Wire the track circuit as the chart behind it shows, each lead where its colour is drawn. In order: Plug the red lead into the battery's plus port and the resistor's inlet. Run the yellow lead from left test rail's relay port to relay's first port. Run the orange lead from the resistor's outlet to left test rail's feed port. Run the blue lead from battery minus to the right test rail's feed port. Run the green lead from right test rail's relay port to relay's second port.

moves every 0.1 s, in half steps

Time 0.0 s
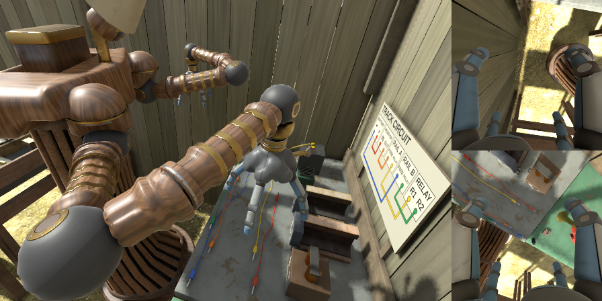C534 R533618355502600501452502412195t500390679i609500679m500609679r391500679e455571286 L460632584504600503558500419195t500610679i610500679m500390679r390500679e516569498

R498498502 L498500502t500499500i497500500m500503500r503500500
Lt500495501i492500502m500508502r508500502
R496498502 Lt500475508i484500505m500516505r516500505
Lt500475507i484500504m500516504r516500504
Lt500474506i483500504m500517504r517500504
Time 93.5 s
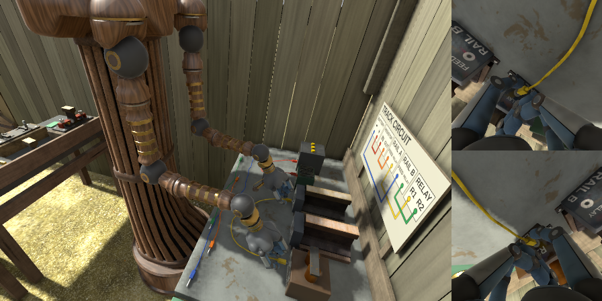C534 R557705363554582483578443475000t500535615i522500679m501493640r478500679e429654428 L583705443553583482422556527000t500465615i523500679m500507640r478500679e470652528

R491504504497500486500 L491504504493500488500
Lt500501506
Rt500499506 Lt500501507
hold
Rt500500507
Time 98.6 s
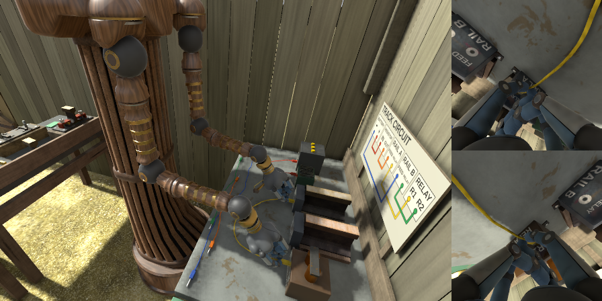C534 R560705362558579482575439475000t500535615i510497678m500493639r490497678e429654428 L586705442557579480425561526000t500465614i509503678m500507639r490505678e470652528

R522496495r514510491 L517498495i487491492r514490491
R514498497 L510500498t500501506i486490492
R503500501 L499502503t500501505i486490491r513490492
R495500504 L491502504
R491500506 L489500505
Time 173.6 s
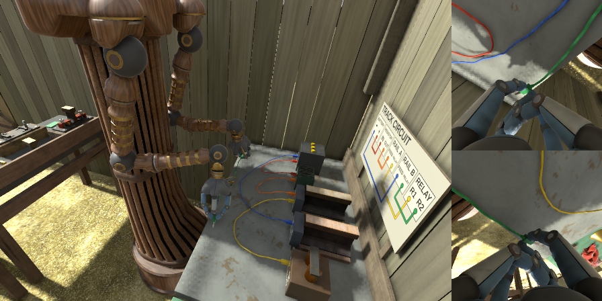C534 R497703411498591458494458409000t500534615i515500679m501492640r486500679e396650440 L535700525523591536453542422000t500465615i514500679m500507639r485500679e429650548

R528462452498470501500 L509462406501532502500
R531468449498468501500 L511470405500532500500
R532474446500468500500 L513474404500530500500
R532478446499470498500 L512478402500530500500
R534482445499470498500 L511480400498532501500
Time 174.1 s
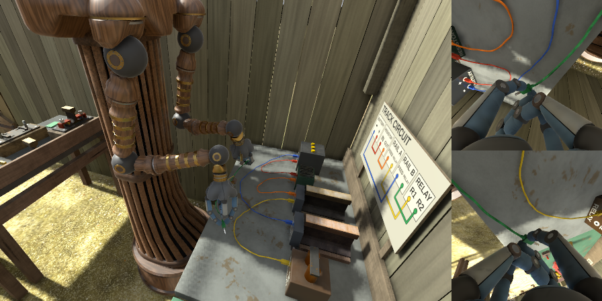C534 R507695396510591459521458412000t500534614i515500679m501492639r486500679e399651438 L539691497532590529432543440000t500465614i514500679m500508638r485500679e443653546

R536486444499470498500 L512484402498532501500
R537490446499470498500 L514486402498532501500
R537492446498468501500 L514488402498532501500
R538494446498468501500 L514488402497532499500
R538498446499470498500 L515490403497532499500
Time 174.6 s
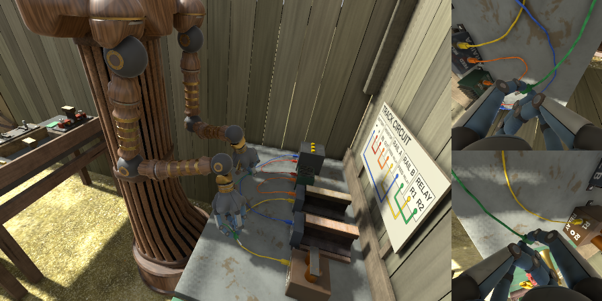C534 R518692381521591464547458422000t500534614i515500679m501492640r486500679e406653435 L543688469539590518417543464000t500465615i514500679m500507639r485500679e461654540

R538500446499470498500 L514492402498532501500
R538504446499468498500 L516492401498532501500
R541504447499468498500 L517494403496532502500
R540508449500470500500 L517496403496532502500
R541512451500470500500 L517496403496532502500
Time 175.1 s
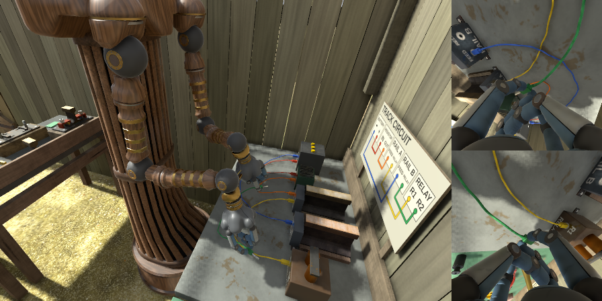C534 R530694365531591472568458439000t500535614i515500679m501492639r486500679e418654431 L548686441542590506410543490000t500465614i514500679m500508638r485500679e480651529

R541514451499470498500 L517496403498532501500
R540518454499470498500 L516496405498532501500
R537522459499468498500 L514496408496532502500
R532524468499470498500 L513498421496532502500
R523522478499472498500 L512498439496530502500
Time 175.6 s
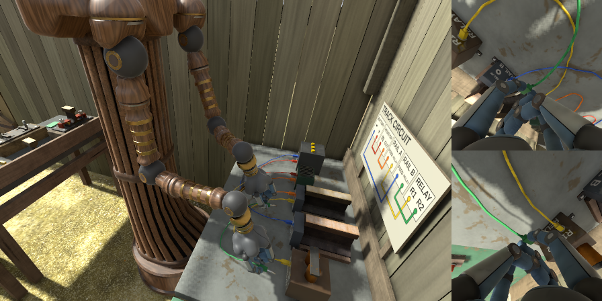C534 R541700353538591482582458462000t500534614i515500679m501492639r486500679e431654426 L552686414542591494411542517000t500465615i514500679m500507639r485500679e495644517

R514516488497478499500 L508498460496524500500
R507510495498486501500 L504498477496516500500
R503504501500494500500 L501498491
L500498500498502501500
R499498503
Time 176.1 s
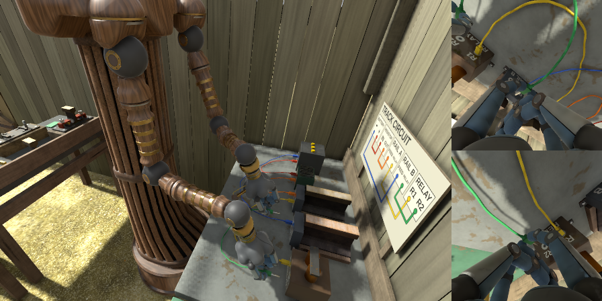C534 R544704351540591487586458472000t500534614i515500679m501492639r486500679e434653425 L554686407541591487414542528000t500465615i514500679m500507639r485500679e498643515

hold
hold
hold
R500496504 L500498504
L502500506
hold
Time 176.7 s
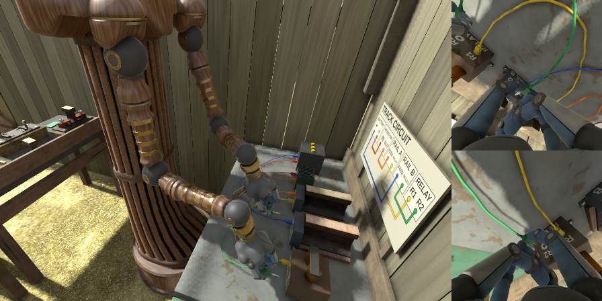C534 R544703351540591487586458472000t500534614i515500679m501492639r486500679e434653425 L554686407540591487414542528000t500465614i514500679m500508638r485500679e498643515

L499498503
hold
hold
R505498502500498500500
R515500500
R521500498500498500500
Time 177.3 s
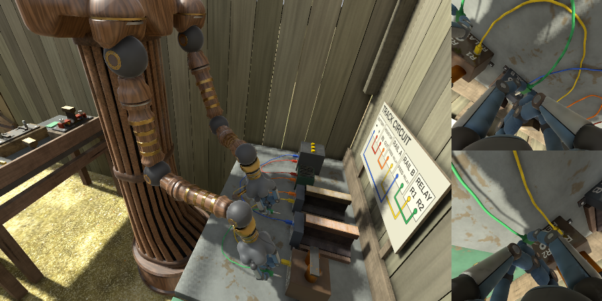C534 R546704351540591487586458473000t500534614i515500679m501492640r486500679e436653424 L554686407540591487414542528000t500465615i514500679m500507639r485500679e498643515

R521498498
R518498497
R514496497
R510498498
R510498498
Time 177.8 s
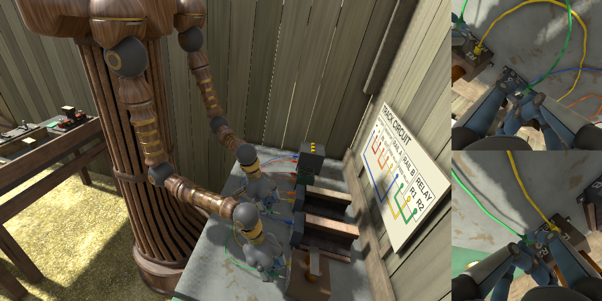C534 R551704350540591488587458473000t500535614i515500679m501492639r486500679e440653422 L554686407540591487414542528000t500465614i514500679m500507638r485500679e498643515

R511498500
R507496501
R503498501
hold
hold
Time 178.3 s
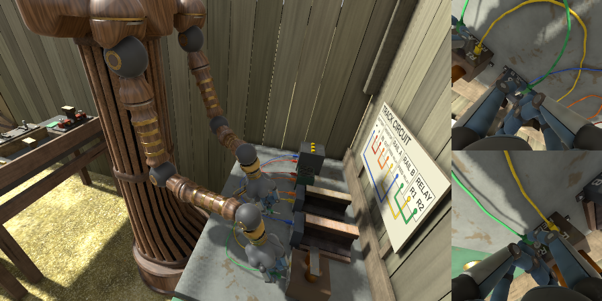C534 R553704349540591488586458473000t500534614i515500679m501492639r486500679e442652422 L554686407540591487414542528000t500465615i514500679m500507639r485500679e498643515

hold
R506496500
R516496498
R518496497
R514496497
R508496499
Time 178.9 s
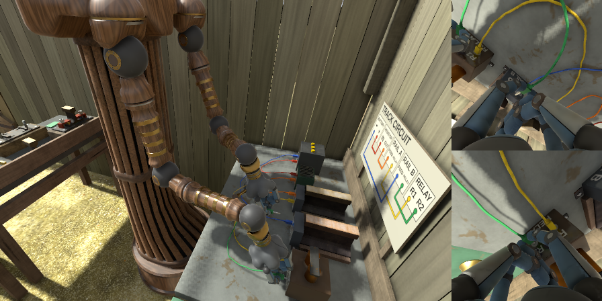C534 R556704348540591488587458473000t500534614i515499679m501492639r486499679e446652421 L554686407540591487414542528000t500465615i514500679m500507639r485500679e498643515

R503498501
hold
hold
Ri507500501r493500501
Rt500500507
hold
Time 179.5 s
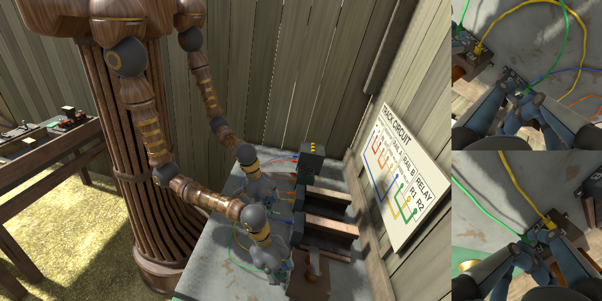C534 R556704348540591488586458473000t500535614i518498679m501492639r482498679e446652421 L554686407540591487414542528000t500465614i514500679m500508638r485500679e498643515

Ri505500500r493501500
Ri502501499r497501499
hold
Rt500499505i500501500r500501500
Ri500501500m499493489
hold
Rt500499506
hold
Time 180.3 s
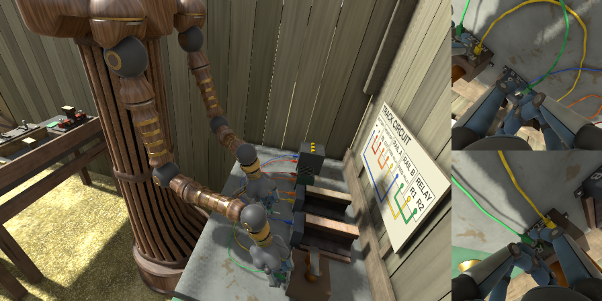C534 R556704348540591488586458473000t500535614i522500679m500492639r477500679e446652421 L554686407540591487414542528000t500465614i514500679m500508638r485500679e498643515

Rt500500507
R495498504499500498500
R484504509494500485500
R472510511491500471500
R470510512491500471500t500499505
R478506509493500477500
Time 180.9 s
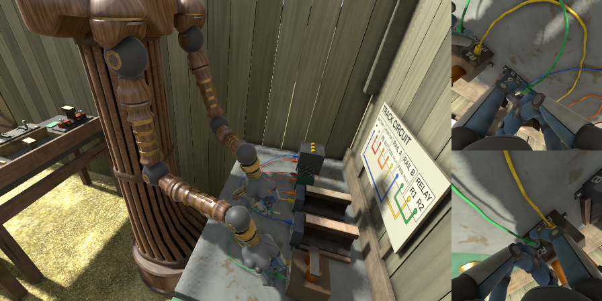C534 R552705349553583483579444475000t500535615i522500679m500493640r477500679e432654425 L554686407540591487414542528000t500465615i514500679m500507639r485500679e498643515

R491502506496500484500
Rt500499506
R501498502
Rt500500507
hold
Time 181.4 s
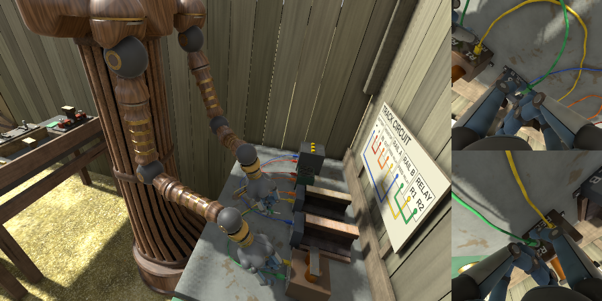C534 R552706350559579482575438476000t500535614i522500679m500492639r477500679e428654427 L554686407540591487414542528000t500465614i514500679m500508638r485500679e498643515

Ri493500500r507500500
hold
Rt500499505i493500499r507500499
Ri492500499r507500499
Ri492500498r508500498
